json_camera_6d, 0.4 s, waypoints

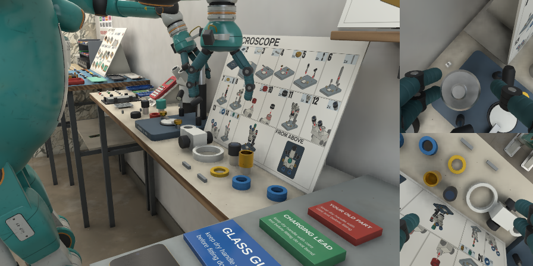R 45 -92 708, 0 95 30, -93 -11 34, 108, tips 0 -63 146, 12 62 147, -12 62 147. L 0 -176 1013, 43 89 12, -40 31 -86, 54, tips 0 36 146, 12 -35 146, -12 -35 147. Base. Camera 305, 0 -95 -31
{"right": {"position": [0.045, -0.092, 0.708], "rotation": [-0.357, 0.285, -0.890, -0.934, -0.109, 0.340], "gripper": 0.108, "thumb": [0.000, -0.063, 0.146], "index": [0.012, 0.062, 0.147], "middle": [-0.012, 0.062, 0.147]}, "left": {"position": [0.000, -0.176, 1.013], "rotation": [0.809, -0.326, -0.489, -0.400, 0.306, -0.864], "gripper": 0.054, "thumb": [0.000, 0.036, 0.146], "index": [0.012, -0.035, 0.146], "middle": [-0.012, -0.035, 0.147]}, "base": [0.000, 0.000, 0.000]}

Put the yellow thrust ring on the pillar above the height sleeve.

{"right": {"position": [0.034, -0.078, 0.702], "rotation": [-0.372, 0.283, -0.884, -0.928, -0.114, 0.354], "gripper": 0.082, "thumb": [0.000, -0.052, 0.146], "index": [0.012, 0.043, 0.145], "middle": [-0.012, 0.045, 0.146]}, "left": {"position": [-0.002, -0.250, 0.993], "rotation": [0.811, -0.323, -0.488, -0.400, 0.304, -0.865], "gripper": 0.054, "thumb": [0.000, 0.036, 0.145], "index": [0.012, -0.035, 0.146], "middle": [-0.012, -0.035, 0.147]}, "base": [0.000, 0.000, 0.000]}
